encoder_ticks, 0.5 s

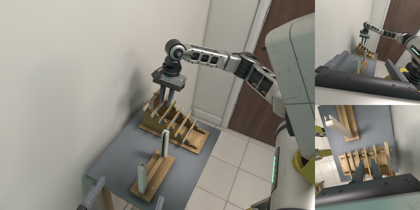R joints 72 55 -58 92 -88 98 -48, 477 -269 1023, 3 25 -97, 99 -11 0, 21. L joints 39 41 11 111 -61 92 -32, 380 201 1224, 12 -97 -23, -99 -11 -8, 110. Torso joints 433. Base. Camera 259 393 1685, 25 -67 -70, -92 -38 3
2872,2671,1388,3097,1043,3163,1501,21,2491,2511,2168,3312,1356,3098,1688,110,433,0,0,2048

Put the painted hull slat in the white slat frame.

2798,2692,1372,3116,1016,3083,1480,21,2491,2511,2168,3312,1356,3098,1688,110,433,0,0,2048
